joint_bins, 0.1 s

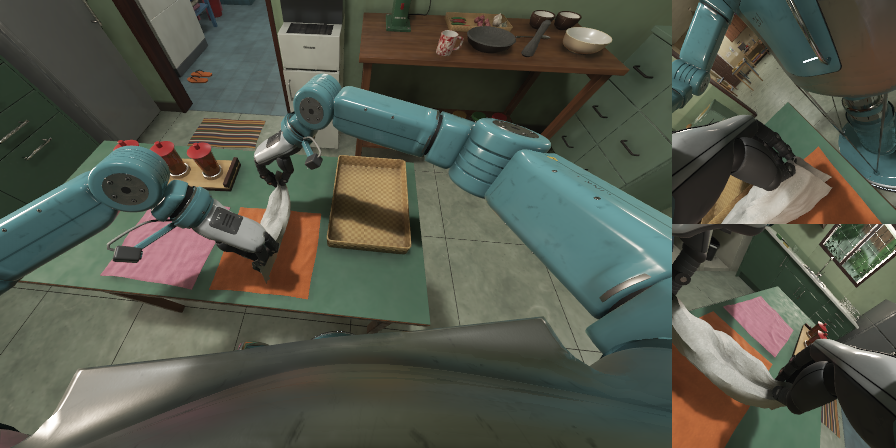R joints 79 8 -77 76 78 -59 -15, 507 89 937, 1 0 -100, 22 98 0, 0, tips 16 45 122, 21 59 124, 5 59 123. L joints 53 53 -56 130 91 -73 -37, 317 130 938, 0 0 -100, 22 98 0, 0, tips 15 -44 122, 23 -55 125, 4 -54 124. Torso joints 309. Base. Camera 135 -7 1348, 51 -5 -86, -10 -100 0

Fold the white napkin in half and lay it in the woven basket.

128 129 129 124 130 128 122 0 128 128 128 128 128 128 128 128 128 130 122 127 122 127 126 128 0 128 128 128 128 128 128 128 128 128 128 128 128 128
